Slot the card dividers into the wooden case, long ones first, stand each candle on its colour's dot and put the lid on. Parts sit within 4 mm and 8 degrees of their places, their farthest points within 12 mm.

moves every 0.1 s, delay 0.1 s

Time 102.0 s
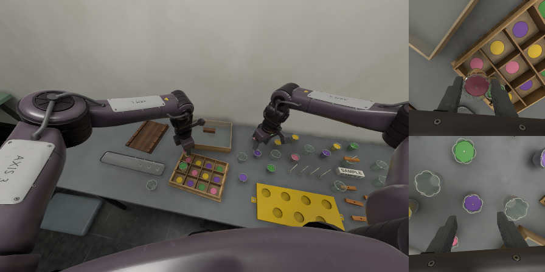C552 R570649353500600500411500454058e610553298 L480652348500600501546501411040e432551300 E491552

L499532499
L499526498
L498515498
L499506498
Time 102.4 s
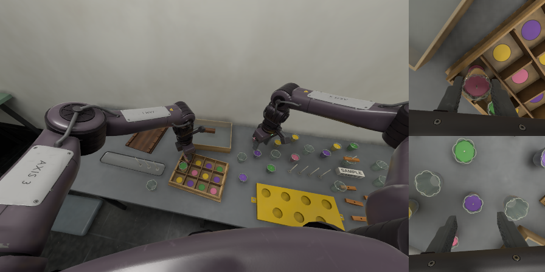C552 R570649353501600500411500454058e610553297 L480664347500600499546500411040e436558300 E491552

hold
hold
hold
L500500499500500499518
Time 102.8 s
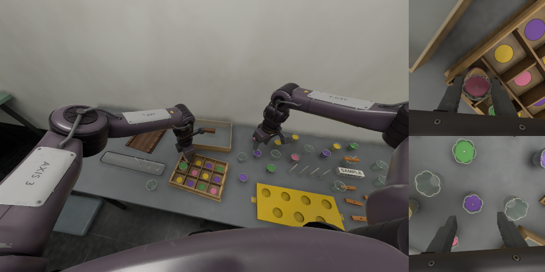C552 R570649353501600500411500454058e610553298 L480666348500600500546500411040e436559300 E491552

hold
hold
hold
L499500498
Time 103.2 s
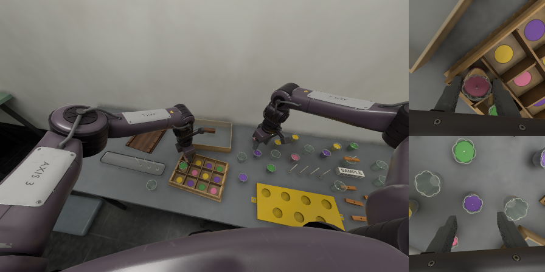C552 R570649353500600500411500454058e610553298 L480666348500600500546500411058e436559300 E491552

hold
R499501498 L499494498
R500507498 L499487499
R501516499 L497478499
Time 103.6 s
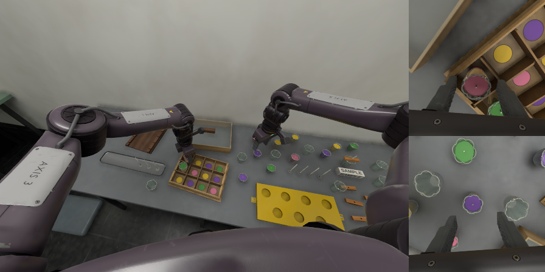C552 R570650353501600500411500454058e610553297 L480664348500600500546500411058e435559300 E491552

R501525499 L494469498
R501525498 L482467497
R501518498 L467474495
R500510499 L454484494
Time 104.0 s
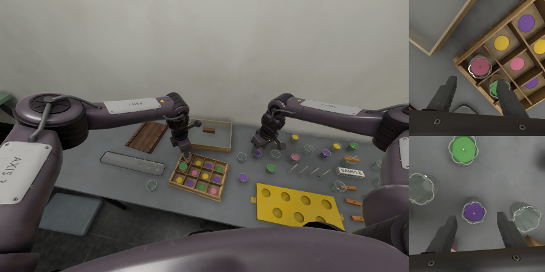C552 R571661353500600500411500454058e608557299 L472651347500600500546500411058e424549298 E491552

L448493494
L446498493
L447500493
L448500494
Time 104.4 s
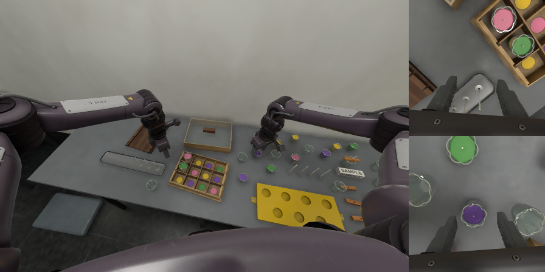C552 R571662353501600500411500454058e609558299 L453649345501600500546500411058e412547293 E491552

L447500494
L446499494e478494484
L446500493
L448500493
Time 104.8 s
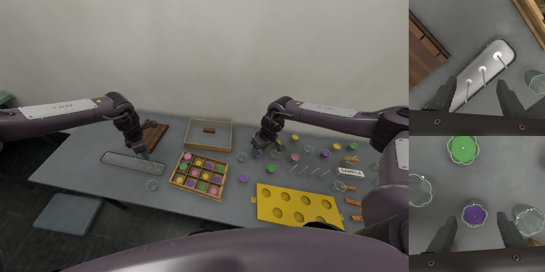C552 R571662353500600500411500454058e608558299 L429650342500600500546500411058e399545284 E491552

L450500494
L458499495
L471499496
L485499497
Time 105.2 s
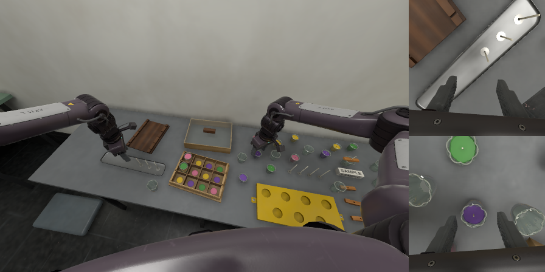C552 R571662353501600500411500454058e609558299 L409650340501600500546500411058e392544277 E491552

L495499498
L499499499
hold
hold
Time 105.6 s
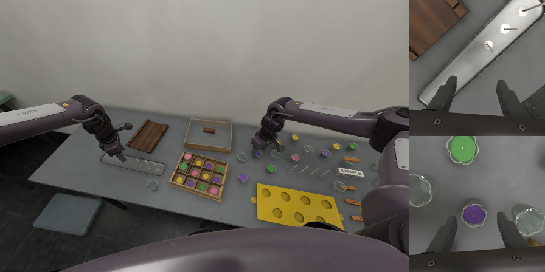C552 R571662353501600500411500454058e608558299 L406650340500600500546500411058e390544276 E491552

R501504499501500501500
R503510500
R503513500
R501512499
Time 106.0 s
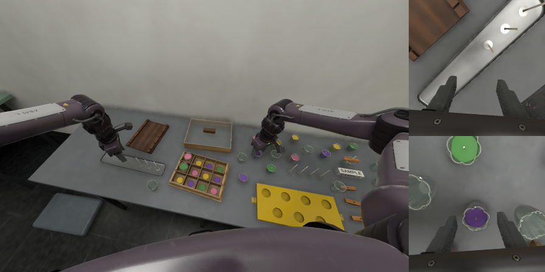C552 R572665354500600500411500454058e609559299 L406650340500600500546500411058e391544276 E491552

R500507499
hold
hold
hold
R500499499500500500477
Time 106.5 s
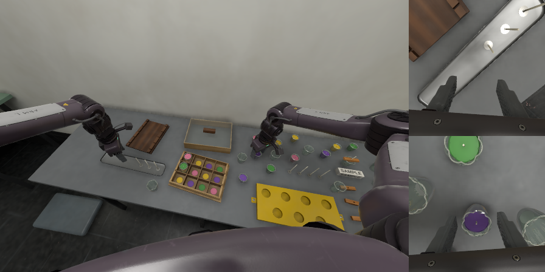C552 R572668354500600501411500454058e608561299 L406650340500600500546500411058e391544276 E491552

hold
hold
hold
hold
hold
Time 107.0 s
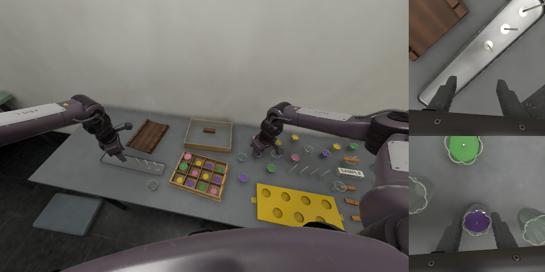C552 R572668354500600500411500454040e608561299 L406650340500600500546500411058e391544276 E491552

R500496498
R500489499
R499477499
R496465498
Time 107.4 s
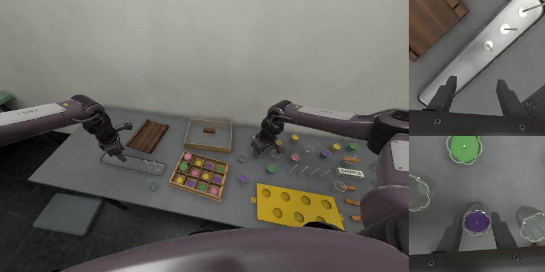C552 R572665354500600501411500454040e608560299 L406650340500600500546500411058e390544276 E491552

R488461495e502484500
R477464493
R465473491
R456485489
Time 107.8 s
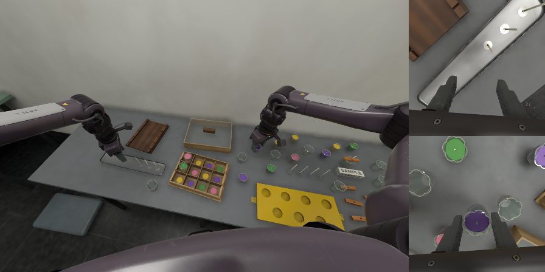C552 R565649352500600501411500454040e610553298 L406649340500600500546500411058e390544276 E491552

R452494489
R450498488
R451499487e471500521
R451499487e468493521
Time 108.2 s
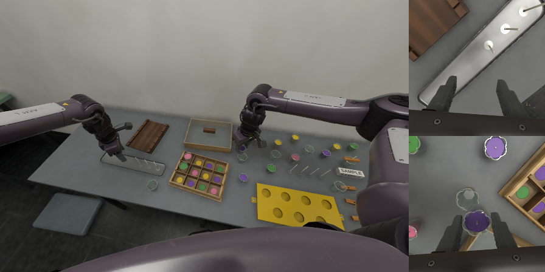C552 R541646346500600500411500454040e599554307 L406650340500600500546500411058e391544275 E491552

R452499488e464495521
R451499488e462499519
R453501488e460496518
R456504489e461499514
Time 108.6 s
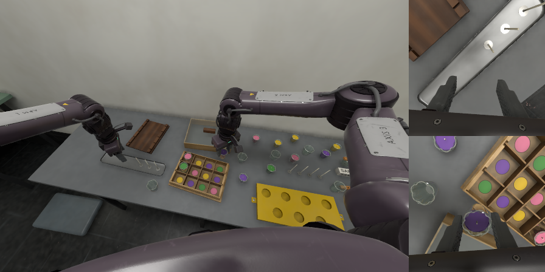C552 R522647342500600500411500454040e587552313 L407650340500600500546500411058e391544276 E491552

R466506491e469505509
R480509494e480507505
R492508497e488505503
R499503498
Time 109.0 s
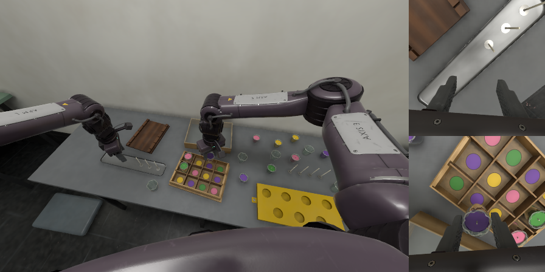C552 R509650339500600500411500454040e574553318 L407649340501600500546500411058e391544275 E491552

hold
hold
hold
hold
hold
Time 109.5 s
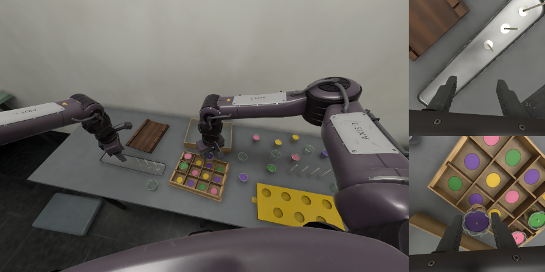C552 R508650338500600500411500454040e574553318 L407649340501600500546500411058e391544275 E491552

R502499500
hold
hold
hold
R502508499
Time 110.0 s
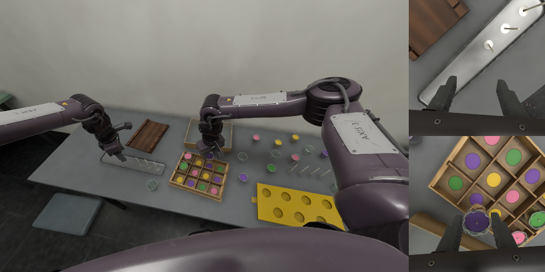C552 R508650339500600500411500454040e574553318 L407649340501600500546500411058e391544275 E491552

R502517500499500500500
R502527500
R501532500
R501526499
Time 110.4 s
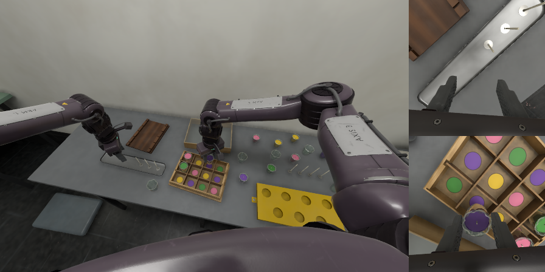C552 R509658339500600499411500454040e572557318 L407649340501600500546500411058e391544276 E491552

R501515498
R501506499
hold
hold
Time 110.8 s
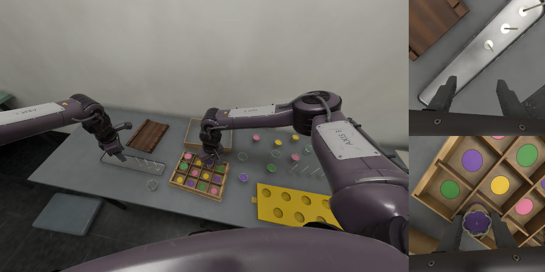C552 R509665339500600500411500454040e571561318 L407649340501600500546500411058e391544275 E491552

hold
R501501499500500500518
hold
hold
hold
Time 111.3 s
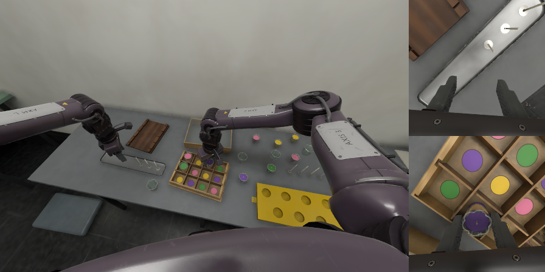C552 R509665339500600500411500454040e571561318 L407649340501600500546500411058e391544276 E491552

hold
hold
R501497499
R501491499
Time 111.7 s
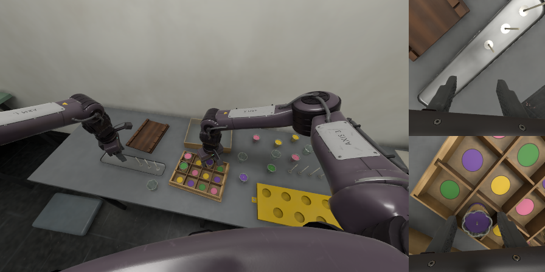C552 R509666339500600499411500454058e571562317 L407649340501600500546500411058e391544275 E491552

R501485499
R503479500e502488501
R508477502e507485500
R519482510e513489498
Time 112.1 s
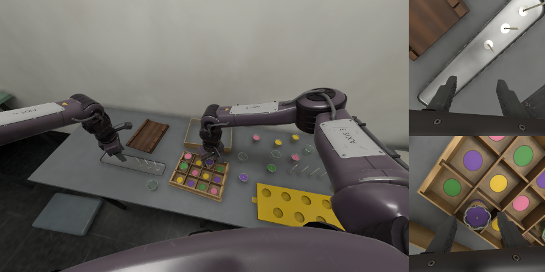C552 R509660339500600500411500454058e572559318 L407650340501600500546500411058e391544275 E491552

R531490517e518492496
R540494523e522492494
R544498524e520494494
R545499525
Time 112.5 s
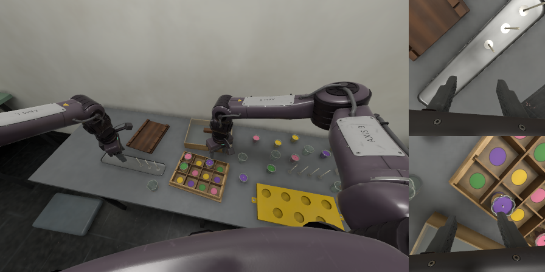C552 R524655348500600500411500454058e583553315 L407650340500600500546500411058e391544276 E491552

R545499525
R544499525
R544499525
R544499525
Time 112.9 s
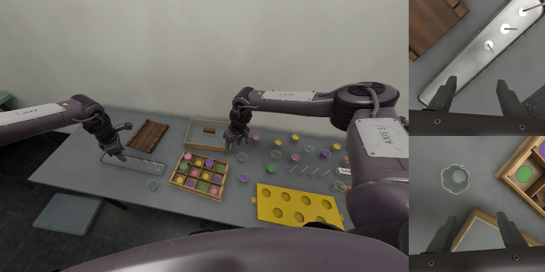C552 R541655358500600499411499454058e589553313 L406650340500600500546500411058e391544276 E491552

R544500525e500498501
R544500525
R543501525501499500500
R540507522
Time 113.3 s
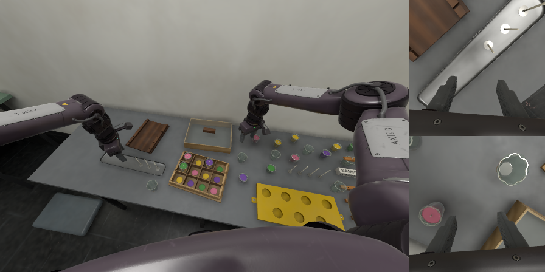C552 R560655370500600499411499454058e592551311 L406649340500600500546500411058e390544275 E491552

R534512519
R521514512
R509513504
R502507500
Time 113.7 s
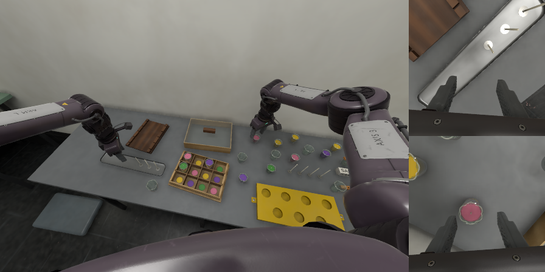C552 R575661379499600499412499453058e587557313 L406649340500600500546500411058e390544275 E491552

R500501498
hold
R501499498
R501500499
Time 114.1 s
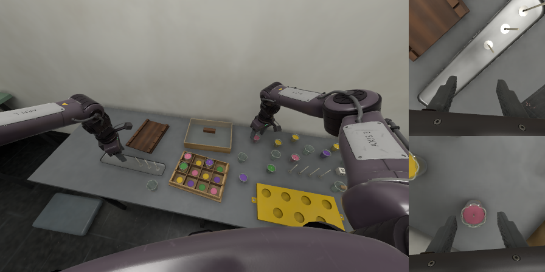C552 R575662380500600500412500453058e587558313 L406649340500600500546500411058e390544275 E491552

R502505499500501499500
R503509499501501499500
R502511498
R502511498
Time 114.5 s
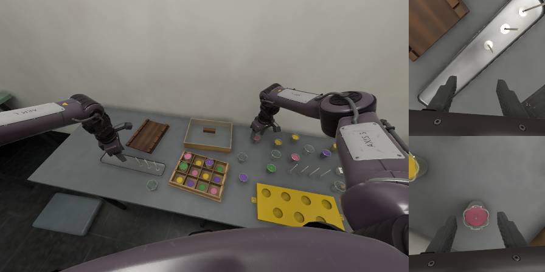C552 R576664380500600500411500454058e586559313 L406649340500600500546500411058e391544275 E491552

R500507498
hold
hold
hold
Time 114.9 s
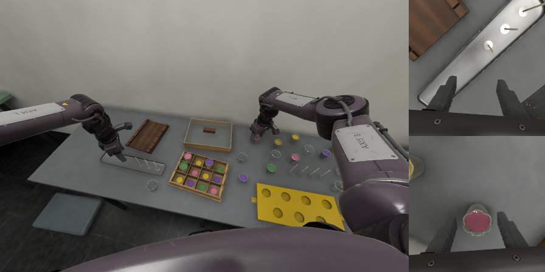C552 R576668380500600501411501454058e584561313 L406649340500600500546500411058e390544275 E491552

hold
hold
R500498497
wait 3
R500499497500500500477
hold
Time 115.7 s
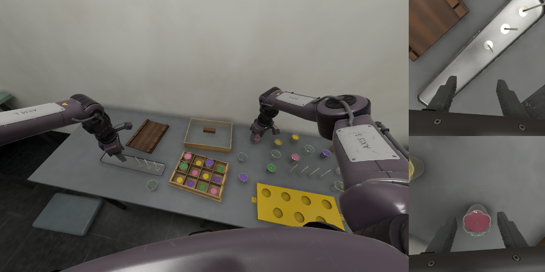C552 R576667380500600501411501454058e585561313 L406649340500600500546500411058e390544275 E491552

R500499498
hold
hold
hold
R500495498500500500494
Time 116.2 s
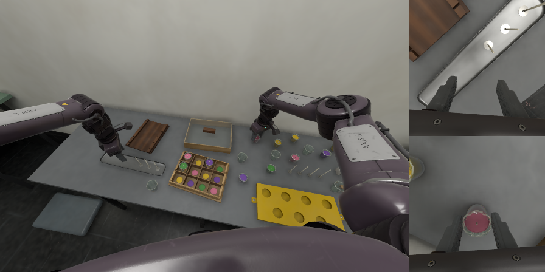C552 R576667380500600501411501454041e585561313 L406649340500600500546500411058e390544275 E491552

R500489498
R499477497
R496464496e507478499
R490460492e508474498
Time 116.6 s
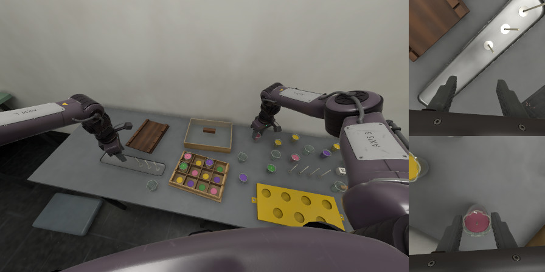C552 R576660379500600501411501454041e587558312 L406649340500600500546500411058e390544275 E491552

R479464485
R469474480
R461486476
R457494474
